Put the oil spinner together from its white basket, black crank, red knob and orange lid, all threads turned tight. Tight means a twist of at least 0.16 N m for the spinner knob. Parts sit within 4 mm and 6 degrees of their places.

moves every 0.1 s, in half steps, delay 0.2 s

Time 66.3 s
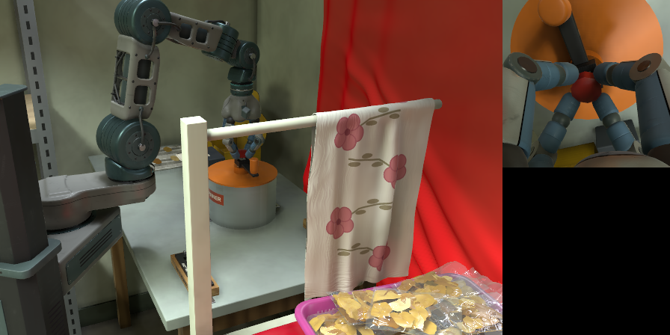C522 R494619579500600500434500575027t500477656i523500657m500523657r478500657e442529536

R500498500500612500500
R500498500500614500500m500479489
R500500500500614500500
R500500500500612500500
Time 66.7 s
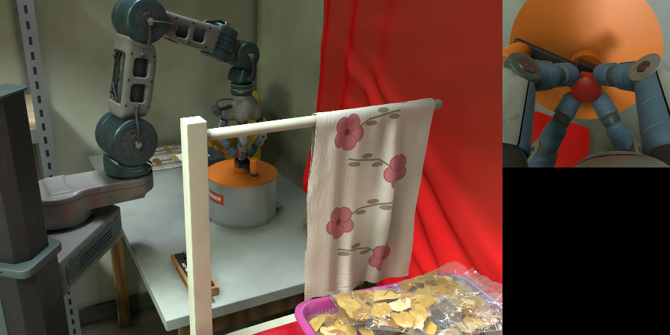C522 R494619579500600500511500599026t500477656i523500657m500522657r478500657e439529539

R500498500500612500500
R500498500500614500500
R500500500500614500500
R500500500500612500500
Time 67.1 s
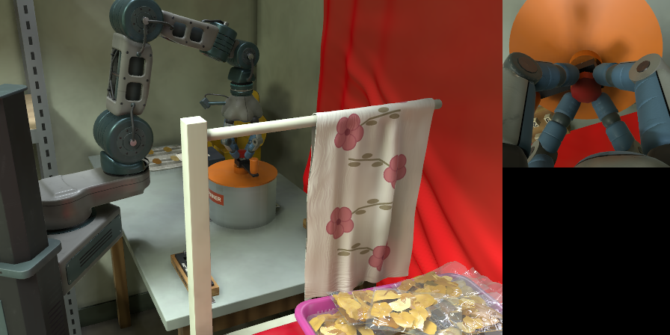C522 R494619579500600500581500559026t500477656i523500657m500522657r478500657e437529543

R500498500500612500500
R500498500500614500500e494500508
R500500500501614498500
R500500500501612498500
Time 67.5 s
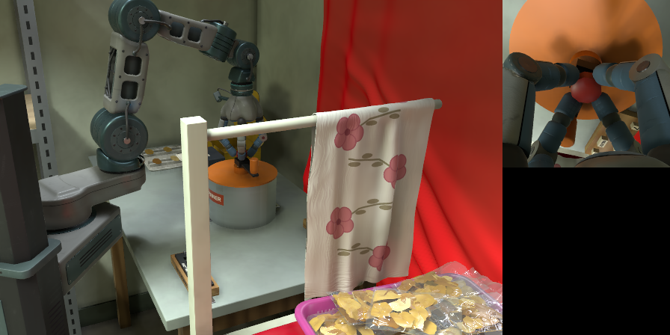C522 R494620579500600499598500480026t500477656i523500657m500522657r478500657e435529546

R499498502500614500500
R502498501500614500500
R502500501500612500500
R502500501501612498500
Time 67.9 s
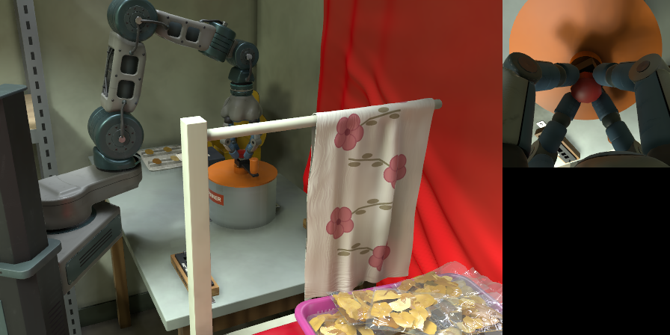C522 R494620579500600500551500414026t500477656i523500657m500522657r478500657e434530549

R502498501501614498500
R502498501501610498500
R502500501500594500500
R502500501500572500500
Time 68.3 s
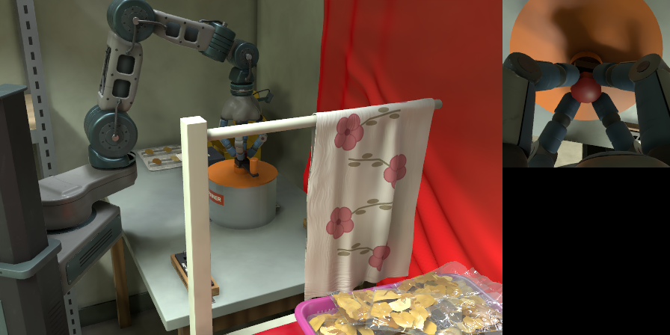C522 R494620579500600500471500404026t500477656i523500657m500522657r478500657e432530551

R502498501500542500500
hold
hold
hold
